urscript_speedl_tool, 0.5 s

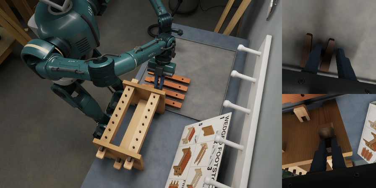R 19 853 545, -17 88 -45, 93 -1 -36, 11. L 70 1025 925, 0 100 0, -37 0 -93, 30. Base. Camera 1863, -6 86 51, 100 7 0

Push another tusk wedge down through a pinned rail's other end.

speedl(in_tool([0.000, 0.000, -0.002, 0.00, 0.01, 0.00]), a=5) # right
rq_move(255) # right
speedl(in_tool([0.000, 0.000, 0.000, 0.00, 0.00, 0.00]), a=5) # left
rq_move(186) # left
set_base([0.000, 0.000, 0.000])
